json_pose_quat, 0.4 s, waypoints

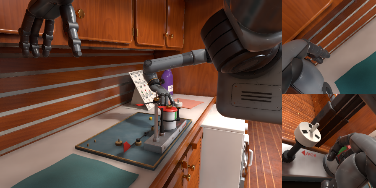R 443 -291 109, -11 15 -98, -87 46 17, 23, tips 17 19 108, 26 73 109, 6 44 75, -13 40 66. L 429 335 398, 1 0 -100, -100 0 -1, 96, tips 17 13 122, 29 -106 123, 6 -107 125, -18 -107 121. Base. Camera 48 630 390, 49 -85 -20, -87 -50 -1
{"right": {"position": [0.443, -0.291, 0.109], "rotation": [0.008, 0.511, -0.854, -0.095], "gripper": 0.023, "thumb": [0.017, 0.019, 0.108], "index": [0.026, 0.073, 0.109], "middle": [0.006, 0.044, 0.075], "ring": [-0.013, 0.040, 0.066]}, "left": {"position": [0.429, 0.335, 0.398], "rotation": [0.001, -0.707, 0.707, -0.003], "gripper": 0.096, "thumb": [0.017, 0.013, 0.122], "index": [0.029, -0.106, 0.123], "middle": [0.006, -0.107, 0.125], "ring": [-0.018, -0.107, 0.121]}, "base": [0.000, 0.000, 0.000]}

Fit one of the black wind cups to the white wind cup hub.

{"right": {"position": [0.487, -0.240, 0.065], "rotation": [-0.014, 0.544, -0.828, -0.135], "gripper": 0.010, "thumb": [0.017, 0.025, 0.108], "index": [0.025, 0.064, 0.108]}, "left": {"position": [0.428, 0.334, 0.397], "rotation": [0.000, -0.707, 0.707, 0.000]}}
